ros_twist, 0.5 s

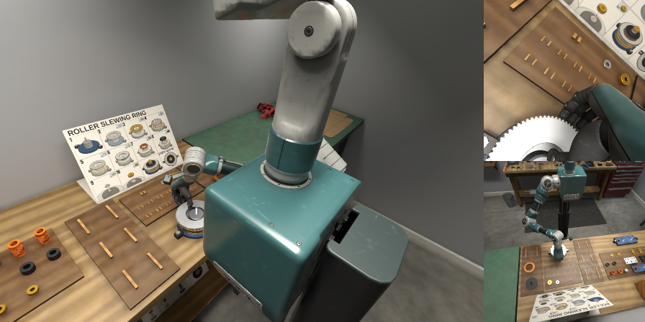R 474 -131 59, -31 0 -95, 95 1 -31, 44, tips 15 17 124, 20 76 125, 4 76 125, -13 75 121, -28 77 110. Base. Camera -78 294 757, 49 -66 -57, -75 -65 11

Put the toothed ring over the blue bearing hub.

twist: {linear: {x: -0.015, y: 0.000, z: 0.000}, angular: {x: 0.00, y: 0.00, z: 0.00}}
gripper: {position: 0.042}
thumb: {thumb_x: 0.000, thumb_y: 0.002, thumb_z: 0.002}
index: {index_x: 0.002, index_y: -0.001, index_z: 0.000}
middle: {middle_x: 0.000, middle_y: 0.000, middle_z: 0.000}
ring: {ring_x: 0.000, ring_y: 0.000, ring_z: 0.000}
little: {little_x: 0.000, little_y: 0.000, little_z: 0.000}
cmd_vel: {linear: {x: 0.000, y: 0.000}, angular: {z: 0.000}}
